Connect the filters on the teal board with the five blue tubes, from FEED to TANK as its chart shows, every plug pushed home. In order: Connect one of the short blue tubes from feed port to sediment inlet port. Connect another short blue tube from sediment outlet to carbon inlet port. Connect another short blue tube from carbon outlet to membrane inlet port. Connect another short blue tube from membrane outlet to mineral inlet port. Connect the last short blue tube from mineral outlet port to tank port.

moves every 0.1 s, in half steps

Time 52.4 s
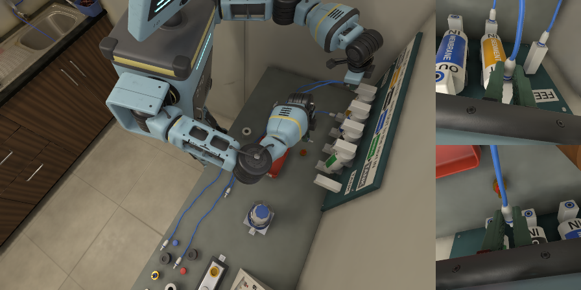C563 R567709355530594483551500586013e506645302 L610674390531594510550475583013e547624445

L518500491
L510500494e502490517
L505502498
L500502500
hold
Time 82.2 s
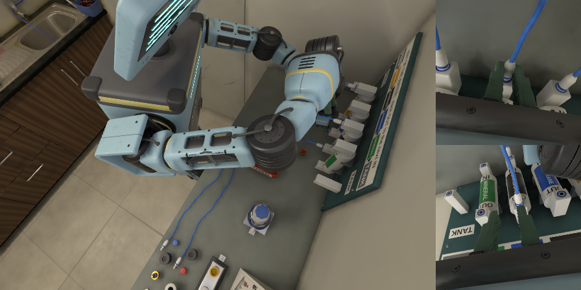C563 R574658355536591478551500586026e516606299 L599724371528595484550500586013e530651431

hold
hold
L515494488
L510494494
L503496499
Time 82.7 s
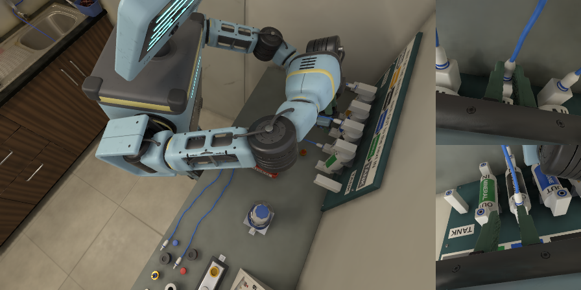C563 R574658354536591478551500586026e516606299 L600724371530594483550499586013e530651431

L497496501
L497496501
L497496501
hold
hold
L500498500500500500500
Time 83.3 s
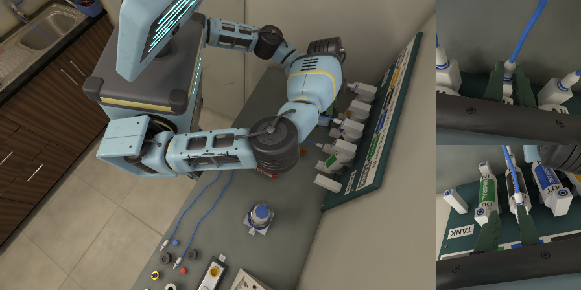C563 R575659354536591479551500586026e516606299 L600724371532593482551500586013e530651434

hold
hold
hold
L500500500
hold
hold
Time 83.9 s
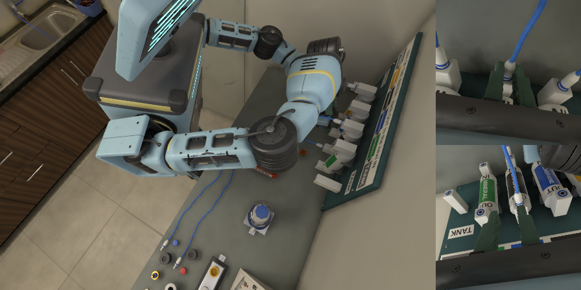C563 R574659354536591479551500586026e516606299 L600724371532593482551500586013e530651433

hold
L500500500500500500513
R500500500
hold
hold
hold
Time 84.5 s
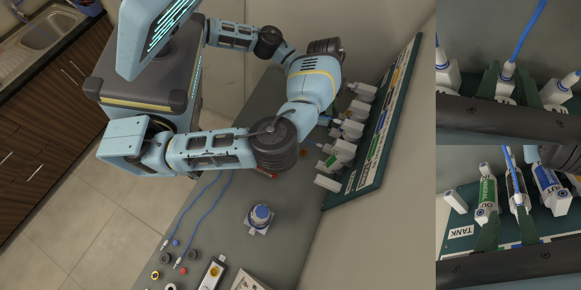C563 R574659354536591479551500586026e516606299 L600724371532593482551500586026e530651433

R491502491500502500500 L494486503
R478506477501506498500 L486464509500496500500
R466510462502512496500 L478440520500490500500
R455516447502520496500 L467426528500482500500
R445518440502524496500 L460420533500474500500
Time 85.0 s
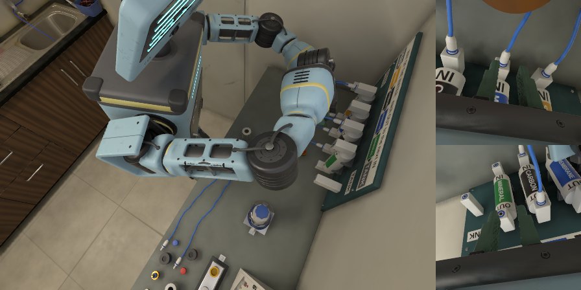C563 R566662345535590476561498580026e514606290 L594711375534593485542500591026e531645443

R439516439502526496500e482494439 L457418536501470498500e499448558
R437512438501524498500 L458416533501468498500e498446546
R437510438499522497500 L459412526500466500500e499450533
R439510439499520497500 L464412513500466500500e500454513
R441510440502520496500 L465410498501468498500e504454497
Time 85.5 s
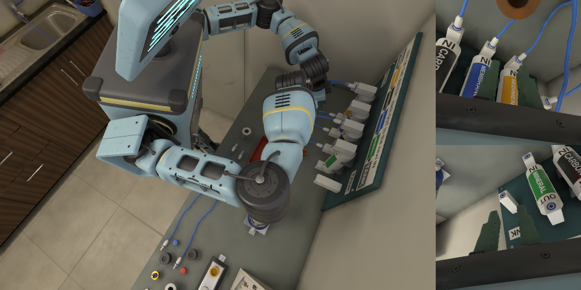C563 R549665329533589469575495565026e508605274 L583688382538592496513499599026e531632454

R445512440502522496500 L464414479501468498500e507454474
R449516442501524498500 L459430456502468501500
R455516447501522498500 L459446440500472500500
R462520451501520498500 L456470437500476500500
R471516460501516498500 L461480448501480498500
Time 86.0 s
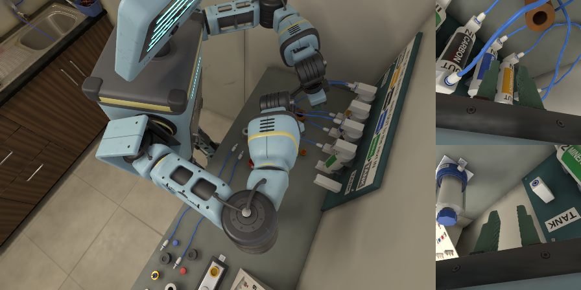C563 R537669314529589464587491549026e501607261 L571673369538592506488499599026e533623442

R477510470501510498500 L470478466501488498500
R484504483 L481484484500494500500
R492502494500502500500 L491494495
hold
hold
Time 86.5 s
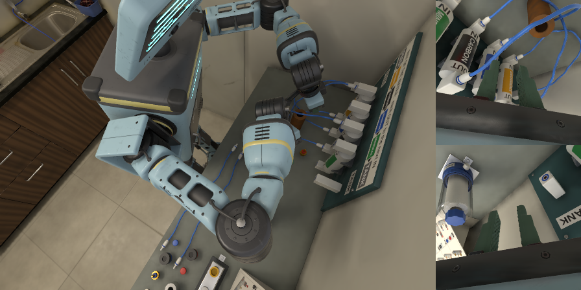C563 R534670311529589464588490546026e498609257 L568670366538592508483499599026e533622437

hold
B496501498
B487504491
B475508483
R494496503498500499500 B462512475
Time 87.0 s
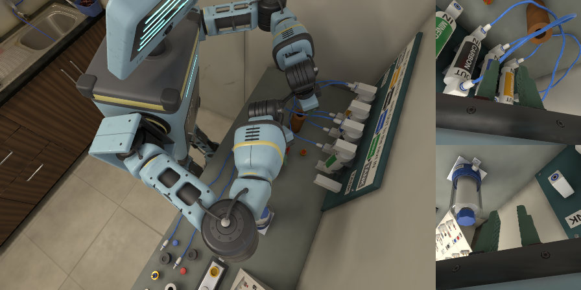C563 R526670310527589463590491543026e491609258 L562671364538592507487498599026e530622437

B452515468
B445518463
B441519460
R499500502 B440520460
B443519461
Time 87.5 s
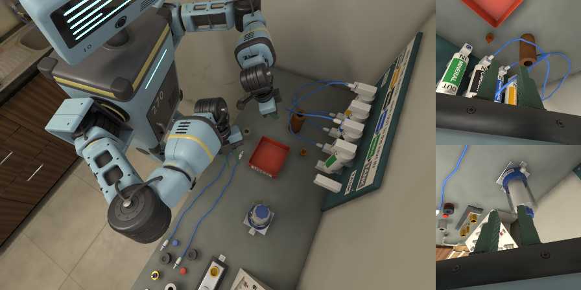C563 R487670313522588459595491530026e447609266 L530670361539592501501498600026e511622438

B447518464
B454515468
B464511475
B476508483
B489504492
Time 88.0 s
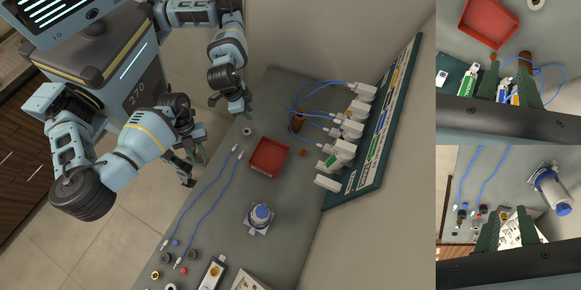C563 R462670319518588457597490521026e414608276 L509670362539592497510499599026e496622440

hold
hold
hold
L497498501
hold
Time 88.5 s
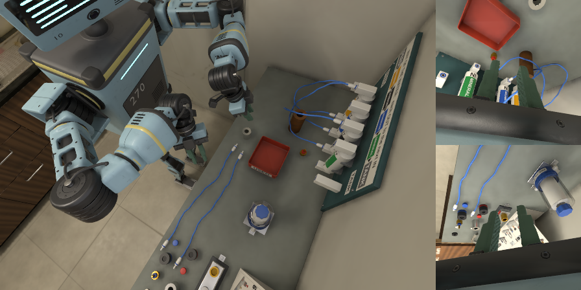C563 R463670318518588457597491521026e414609276 L510670362539592497510499599026e496622440

hold
hold
R487516482500504500500 L494518495500494500500
R471532465501508498500 L486536493500488500500
R455548443499514497500 L479552489501478498500
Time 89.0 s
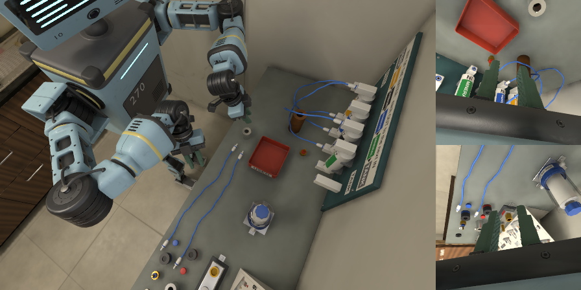C563 R459674313517588456598490517026e410611273 L508675361539592500504498600026e495624438

R446558431500522496500 L475556487499468497500
R441564427500526496500e431536460 L474562489499464497500
R441566427500528496500e428534465 L478560491501462498500
R445566429501530494500e428538469 L478556491501462498500
R445568429499532493500e428538474 L478556491499462497500
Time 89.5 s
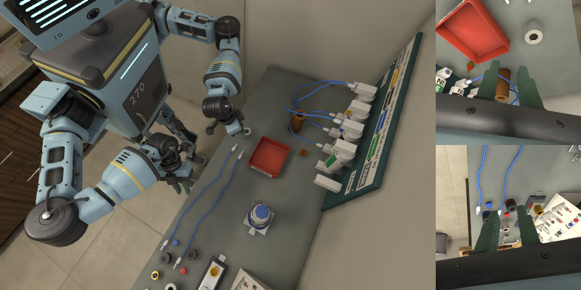C563 R443692294509588453598485491026e392621263 L501692358538591514470498595026e492634428

R443570428498530495500e428536478 L478558491498462499500
R444566426500530496500e425532484 L479554489498462499500
R444566426501532494500e425530488 L474560489501464498500
R442562425499532493500 L473558486501464498500
R439558426499532493500 L472560485499462497500
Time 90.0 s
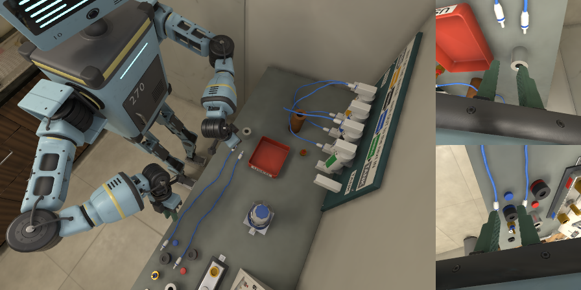C563 R428709274500588452590479463026e372629259 L495707355532591526438499579026e485644417

R438558428501532494500 L470566484499462497500e464540461
R445558433500528496500 L472570488499466497500e463538463
R454558440500524496500 L478570491500470500500
R469552459500518496500 L488560496500480500500
R484542478499510497500 L497546501498490499500
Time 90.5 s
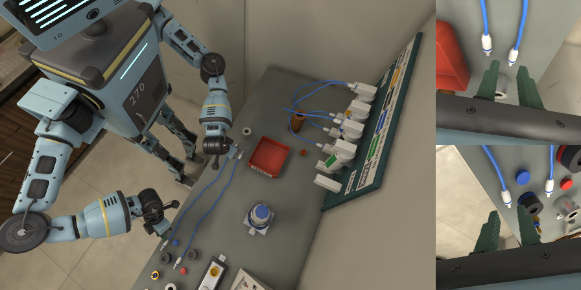C563 R416725259493588453579476443026e360633260 L489725352525591534420500560026e475655408

R495522493 L501524503498496499500
R501506498 L501508503
L500500500
hold
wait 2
R502500501
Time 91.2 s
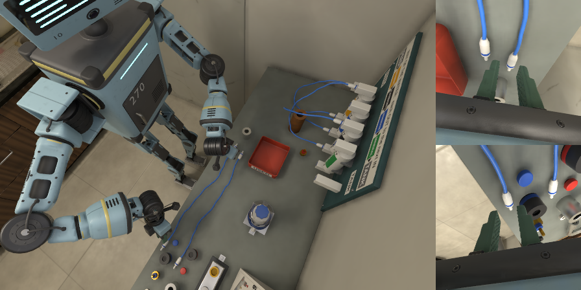C563 R416726258493588453579476443026e361634260 L489727353525591534419500559026e474657408

hold
R502500501
hold
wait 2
R500508496 L502510505
R498518490e499512502 L503520513500498500500
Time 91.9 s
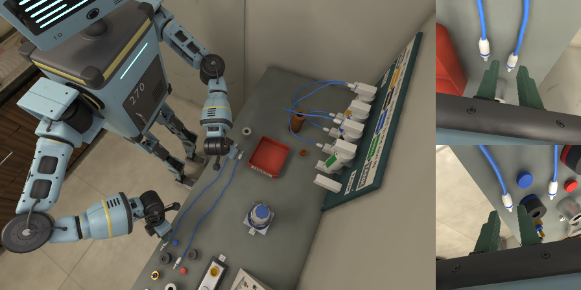C563 R416728258493588453579476443026e361635260 L490728354525591534419500559026e474657409

R498528486500498500500e499518502 L503528520
R498532486e502516501 L504530522
R498530486500498500500 L504532518
R498524486500498500500 L507524513500498500500
R498520490 L504518509
